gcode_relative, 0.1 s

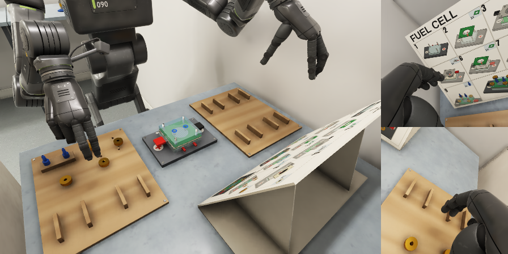R 467 -234 104, 0 0 -100, 100 -9 0, 83, tips 15 -3 125, 24 94 126, 6 97 125, -10 40 67, -22 39 60. L 619 224 235, 0 -1 -100, -94 -33 0, 96, tips 15 12 123, 21 -106 124, 4 -106 125, -13 -107 122, -28 -105 102. Base. Camera 889 -249 446, -63 45 -64, 56 83 3

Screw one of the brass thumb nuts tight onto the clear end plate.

T1 G91 G1 X-5.1 Y5.5 Z-5.3 A0.0 B-0.2 C4.3 S65.9
T1 M100 (thumb) 0.0 2.6 -0.4
T1 M100 (index) -0.1 -6.0 0.2
T1 M100 (middle) 0.0 -5.1 -0.3
T2 G91 G1 X-0.3 Y-0.2 Z0.2
